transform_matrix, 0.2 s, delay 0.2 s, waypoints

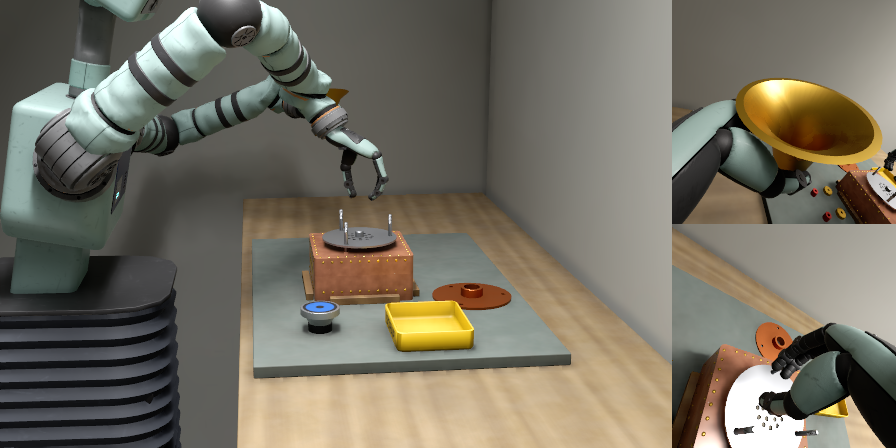R 531 -80 1013, 1 1 -100, 88 -47 1, 24, tips 13 21 105, 20 58 105, 6 58 105. L 498 303 1078, 0 -95 -31, -100 0 0, 28, tips 13 -19 104, 20 -58 105, 6 -59 105. Base. Camera 349 -1661 1363, 8 97 -25, 100 -9 -1
right matrix: 0.472 0.882 0.012 0.531 0.882 -0.472 0.010 -0.080 0.014 0.006 -1.000 1.013; gripper: 0.024; thumb: 0.013 0.021 0.105; index: 0.020 0.058 0.105; middle: 0.006 0.058 0.105
left matrix: -0.003 -1.000 0.002 0.498 -0.308 -0.001 -0.952 0.303 0.952 -0.004 -0.307 1.078; gripper: 0.028; thumb: 0.013 -0.019 0.104; index: 0.020 -0.058 0.105; middle: 0.006 -0.059 0.105
base: 0.000 0.000 0.000

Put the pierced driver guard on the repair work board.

right matrix: 0.501 0.865 0.007 0.517 0.865 -0.501 0.000 -0.120 0.004 0.005 -1.000 0.998; thumb: 0.013 0.021 0.104; index: 0.020 0.059 0.105; middle: 0.006 0.059 0.105
left matrix: -0.003 -1.000 0.002 0.499 -0.310 -0.001 -0.951 0.304 0.951 -0.003 -0.310 1.078; gripper: 0.013; thumb: 0.014 -0.031 0.102; index: 0.019 -0.052 0.103; middle: 0.006 -0.052 0.102
